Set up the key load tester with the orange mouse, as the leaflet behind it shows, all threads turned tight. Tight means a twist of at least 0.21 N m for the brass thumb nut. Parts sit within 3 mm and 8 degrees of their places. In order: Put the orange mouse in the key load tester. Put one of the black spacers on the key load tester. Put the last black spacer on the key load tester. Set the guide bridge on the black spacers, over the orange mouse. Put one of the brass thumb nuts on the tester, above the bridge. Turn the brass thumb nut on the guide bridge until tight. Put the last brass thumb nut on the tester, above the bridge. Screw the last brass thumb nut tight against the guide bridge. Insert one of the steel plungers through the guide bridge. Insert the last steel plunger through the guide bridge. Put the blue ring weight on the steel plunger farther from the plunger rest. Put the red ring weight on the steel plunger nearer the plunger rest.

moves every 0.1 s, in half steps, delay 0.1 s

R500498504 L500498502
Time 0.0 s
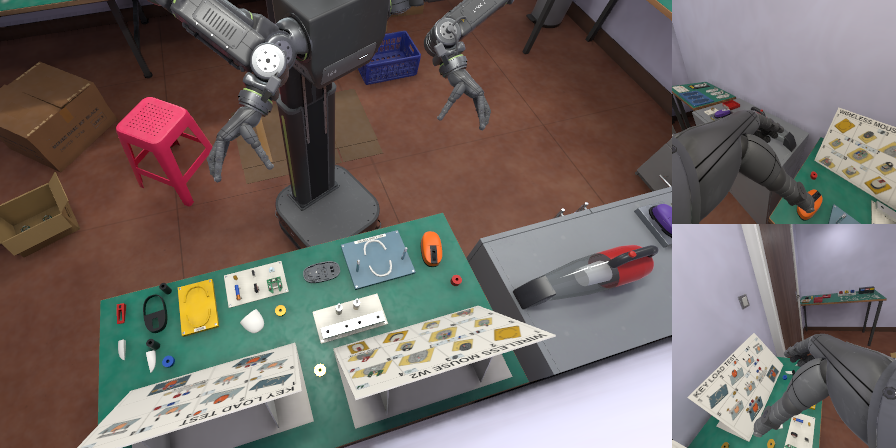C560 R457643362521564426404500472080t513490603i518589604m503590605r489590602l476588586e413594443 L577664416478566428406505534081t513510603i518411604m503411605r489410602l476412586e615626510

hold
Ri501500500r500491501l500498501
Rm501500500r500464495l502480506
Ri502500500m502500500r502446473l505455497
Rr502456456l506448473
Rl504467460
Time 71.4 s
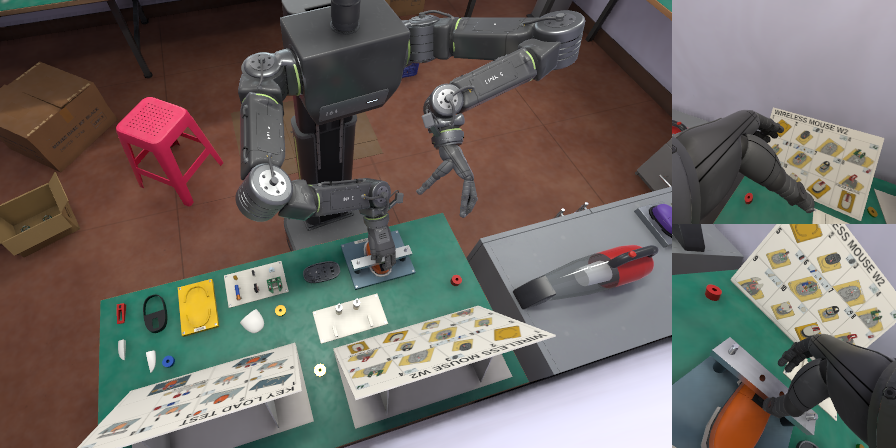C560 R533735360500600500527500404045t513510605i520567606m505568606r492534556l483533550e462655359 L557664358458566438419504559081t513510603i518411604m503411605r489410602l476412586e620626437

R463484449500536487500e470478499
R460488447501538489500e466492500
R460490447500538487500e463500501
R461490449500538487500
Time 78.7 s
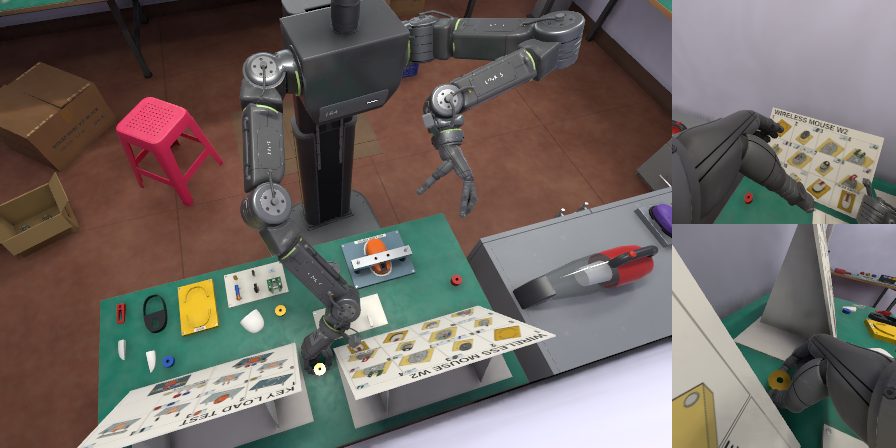C560 R490749292514587452404500472012t512521604i514556605m505537558r492534552l483533547e459672362 L557664358458566438420504559081t513510603i518411604m503411605r489410602l476412586e620626437

R488414550500498500500m500500497r500500498l500500498e438434488
R493406557500494500500e437426493
R507420555500484500500m500500498r500500498l500500498e453426496
R525448545500470500500t503521493m500500498e470446499
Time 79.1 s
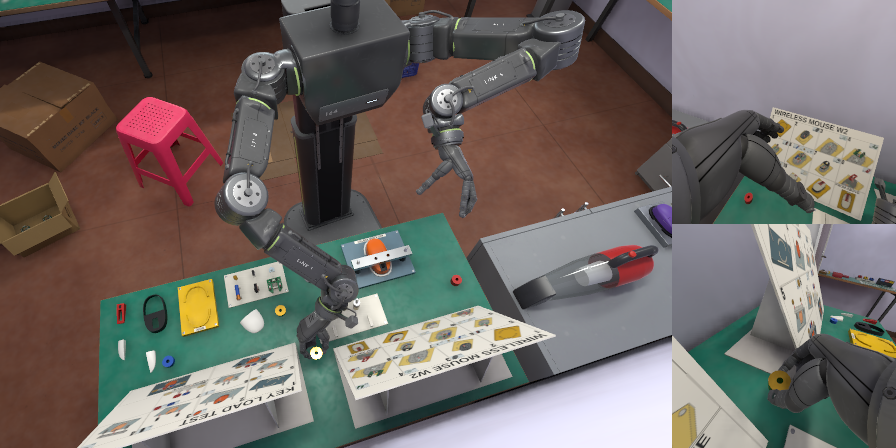C560 R489736300515586452405500469013t512521604i514556605m505537556r492534550l482533545e448659360 L556664358458566438420505559081t513510603i518411604m503411605r489410602l476412586e620626437

R538476534503460501500e484472501
R546490527503456501500m500501498r500501499l500501499e492486500
R548496525500456500500e492490500
R546496527500456500500e492490500
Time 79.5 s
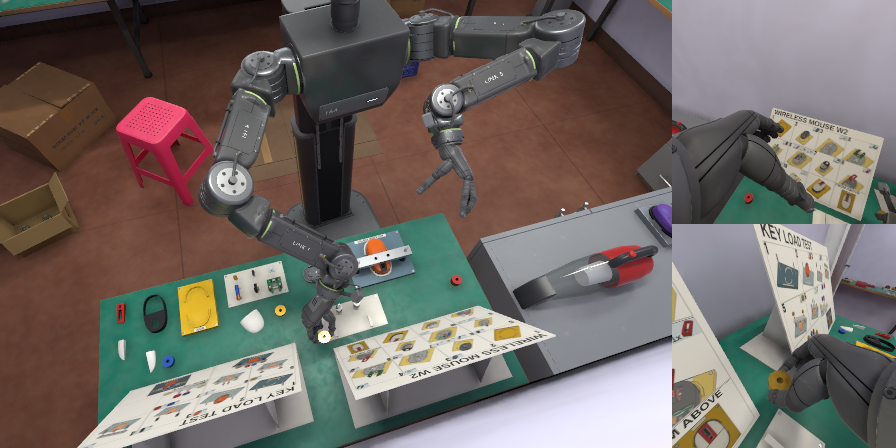C560 R496731306526587458415500447013t512522604i514556606m505537553r492534548l482534544e445655360 L556664358458566438420505559081t513510603i518411604m503411605r489410602l476412586e620626437

R546494527500454500500e486496502
R546492527500454500500r499501499l500501499e480506504
R548494525499454498500e483518505
R548494525499456498500e479520507
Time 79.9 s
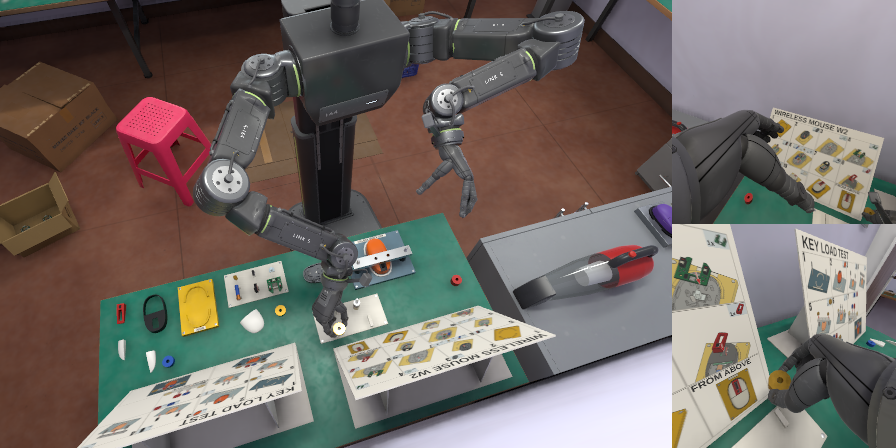C560 R507730311538587468436500423013t512522604i514556606m505538553r491535547l482535543e442655361 L556664358458566438419505559081t513510603i518411604m503411605r489410602l476412586e620626437

R548494525500456500500e485510505
R548496525500456500500
R547492523500456500500
R548494525499454498500
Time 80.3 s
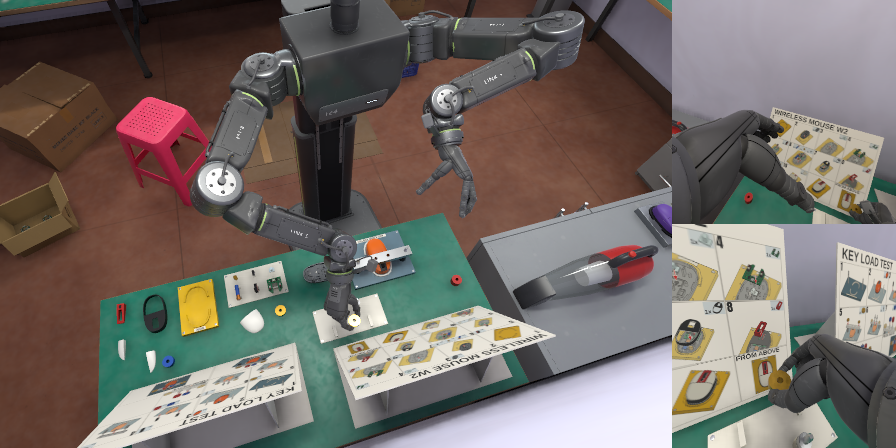C560 R515730315544587479457500410013t512522604i514556606m505538553r491535547l482535543e440657361 L556664358458566438419505559081t513510603i518411604m503411605r489410602l476412586e620626437

R544494528499454498500t504520494r500501500
R542494533500454500500e504492499
R537494537500456500500e504488499
R532496542500456500500e500488500
